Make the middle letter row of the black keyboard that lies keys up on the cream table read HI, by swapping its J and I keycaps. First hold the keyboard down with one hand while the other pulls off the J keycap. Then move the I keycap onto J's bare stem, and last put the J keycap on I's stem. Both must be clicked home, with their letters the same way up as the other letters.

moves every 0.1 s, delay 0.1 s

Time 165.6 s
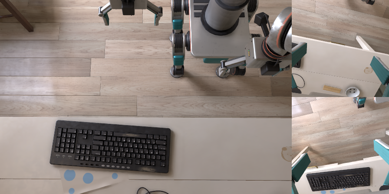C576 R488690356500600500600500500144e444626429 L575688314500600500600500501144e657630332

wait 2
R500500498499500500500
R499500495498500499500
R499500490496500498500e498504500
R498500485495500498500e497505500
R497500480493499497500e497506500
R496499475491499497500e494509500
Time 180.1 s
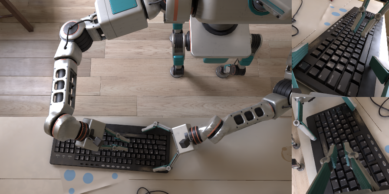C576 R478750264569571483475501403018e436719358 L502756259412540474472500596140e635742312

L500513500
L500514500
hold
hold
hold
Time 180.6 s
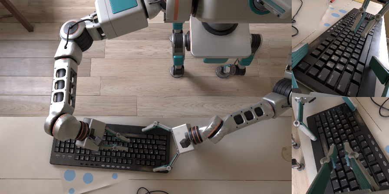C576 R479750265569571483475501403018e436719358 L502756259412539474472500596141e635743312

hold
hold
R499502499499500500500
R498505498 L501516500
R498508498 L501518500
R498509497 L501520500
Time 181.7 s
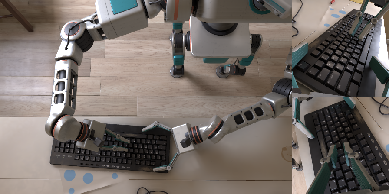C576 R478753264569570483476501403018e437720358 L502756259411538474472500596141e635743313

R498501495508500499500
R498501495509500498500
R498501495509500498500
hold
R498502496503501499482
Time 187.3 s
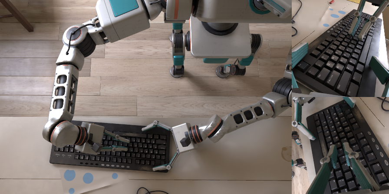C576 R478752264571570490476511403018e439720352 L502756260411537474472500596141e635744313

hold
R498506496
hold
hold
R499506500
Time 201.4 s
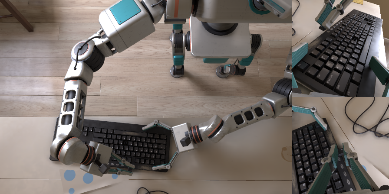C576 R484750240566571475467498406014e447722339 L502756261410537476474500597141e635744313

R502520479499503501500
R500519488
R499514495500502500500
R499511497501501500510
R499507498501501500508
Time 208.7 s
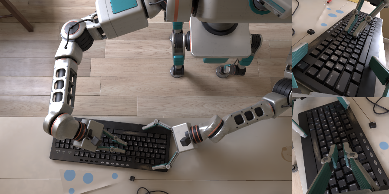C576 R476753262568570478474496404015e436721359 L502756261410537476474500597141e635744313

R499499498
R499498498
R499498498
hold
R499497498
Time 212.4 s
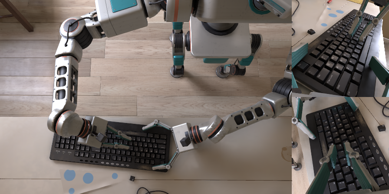C576 R480752266568571481477497403020e435720361 L502756261410537476474500597141e635744313

R496497498503504499500
R497498498502503499500
hold
R499504498
R499508498
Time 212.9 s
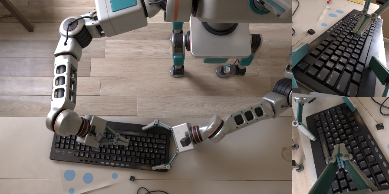C576 R479750266568571481473500404000e435719362 L502756261410537476474500597141e635744313

R499513498
R498516498
R499517498
R498517498
R499519498
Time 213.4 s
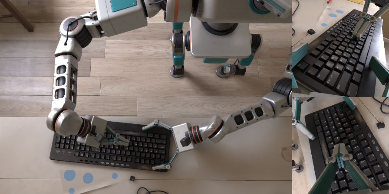C576 R479752266568570480473499404000e435720362 L502756261410537476474500597141e635744313

R499519498
hold
R499518498
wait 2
R499507498
R499497496
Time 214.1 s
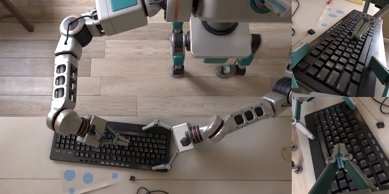C576 R479753267569569479473498404000e435720363 L502756261410537476474500597141e635744313

R501491491 L502527493
R502486483501501501520
R506484465e514498466 L502526493
R510489449e523498450 L502525493
R513497436501502500500 L502526493
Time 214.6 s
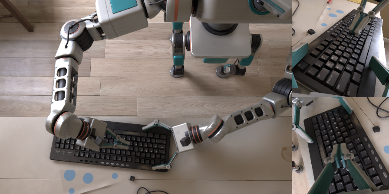C576 R479749262568571480472500404013e437720357 L502756261410537476474500597141e635744312

R514504432
R513509438 L502527493
R511514448500502500500
R507517464 L502528493
R503519477
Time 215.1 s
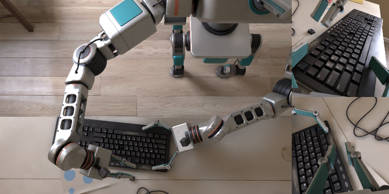C576 R485747239568571480471500404026e451719333 L502756261411538476474500597141e635744313

R500516487
hold
R499508496
hold
hold
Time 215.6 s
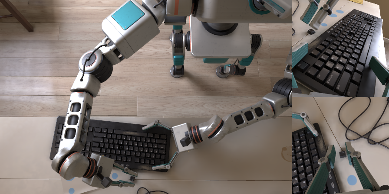C576 R486751233568571478470500405026e455719329 L502756261410537476474500597141e635744313

hold
hold
R499510498501495500500
R499515498501491500500
R500517498501491500500
R499516498
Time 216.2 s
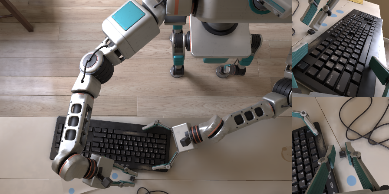C576 R486753233568571481473500404026e457718327 L502756261410537476474500597141e635744313

hold
hold
hold
R499505498500500500484
hold
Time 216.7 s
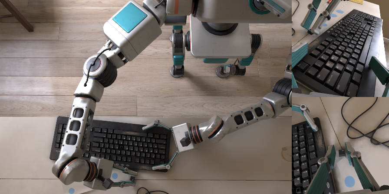C576 R486755233569571485478500402026e459718324 L502756261410537476474500597141e635744313

hold
R499504498
hold
hold
R498496500501499500500
R496488505501498500500
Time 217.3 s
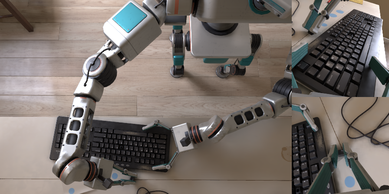C576 R486756233569571484478500402014e459718325 L502756261410537476474500597141e635744313

R490480520501496500500
R484479536501495500500
R478485550500494499500
R477493556501493499500
R479502552501494499500
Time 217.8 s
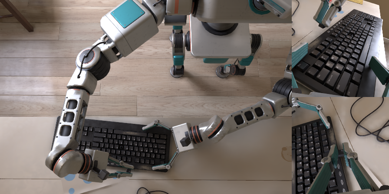C576 R482748243569571487482500402014e451716332 L502756261410537476474500597141e635744313

R482506544501494499500
R487510532
R491510521501497499500
R494509511
hold
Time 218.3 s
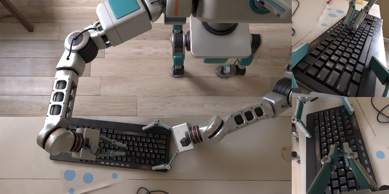C576 R476748260570571492489500401014e441717347 L502756261410537476474500597141e635744313

R498505500501499500500
hold
hold
hold
R499507498
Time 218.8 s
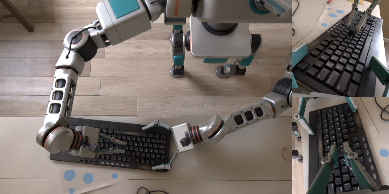C576 R475749262570571493490500400014e441717348 L502756261410537476474500597141e635744313

R499511498
R499513498
R498512498
R498509497
R498507498500500500510
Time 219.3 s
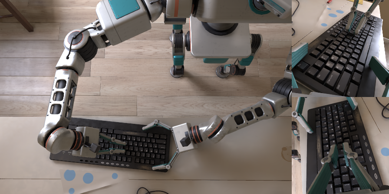C576 R475752262570571493490500400014e441718348 L502756261410537476474500597141e635744313

R499506498501500500506
hold
hold
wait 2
R499501498
R498498498500500500479
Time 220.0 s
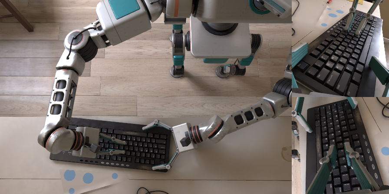C576 R475752262570571493490500400021e441718348 L502756261410537476474500597141e635744313

R498497498
hold
hold
hold
hold
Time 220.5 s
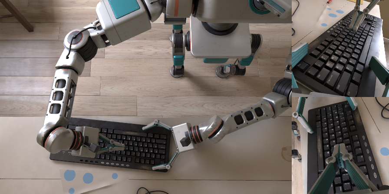C576 R475751262570571493490500400000e441718348 L502756261410537476474500597141e635744313

R499504498
R499508498
R499512498
R499516498
R499517498
R499517498
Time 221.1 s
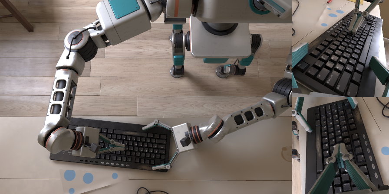C576 R475752262570571493490500400000e441718348 L502756261410537476474500597141e635744313

R499519498501500500500
R499519498
hold
hold
hold
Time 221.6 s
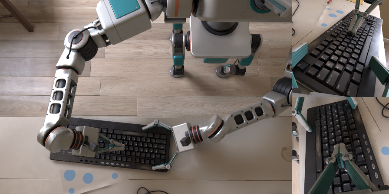C576 R475753262572569492490499401000e441719349 L502756261410537476474500597141e635744313

R499507498 L502520493
R499496498 L502512493
R498486498 L502502493
R497475498501500501534 L504491493
R493461499 L507475496501498497503
R489453501500500500540 L509459503
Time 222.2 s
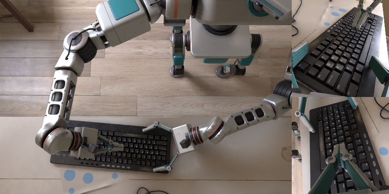C576 R474748261571571493490501400000e441718348 L503755259412541475473500596140e636743311

R484451502500500500540 L513450505
R480455502501500500539 L517455505
R479464501 L517464504
R481472501 L515472505
R487484501 L511485504
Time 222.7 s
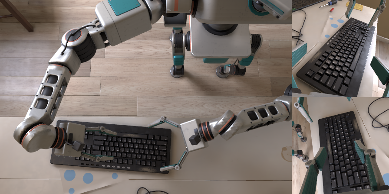C576 R467728262571570493490500400070e442708345 L508736261412541474472501596144e641733307

R493495500
L502502500
hold
hold
hold
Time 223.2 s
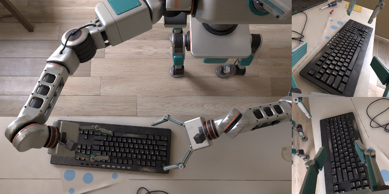C576 R464725262571571493490500400070e443704343 L510732262412541475472500596144e643731305

hold
hold
L500506499
R501503501 L500507499
hold
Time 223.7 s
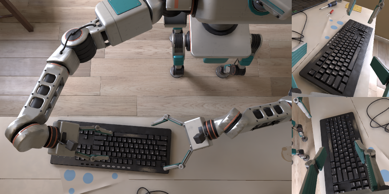C576 R464725262571571493490500400070e443704343 L510733262412541475472500596144e643731305

hold
R500503500 L500504500
hold
hold
hold
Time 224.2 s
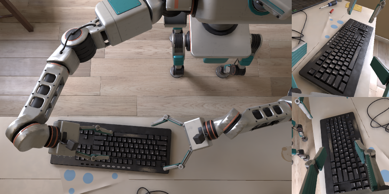C576 R465725263571571493490500400070e443704343 L510734261412541475472500596144e643731306

hold
hold
hold
hold
hold
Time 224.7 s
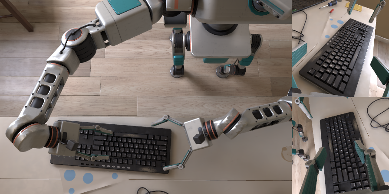C576 R465725262571571493490501400070e443704343 L510734261412541475472500596144e643732306

hold
hold
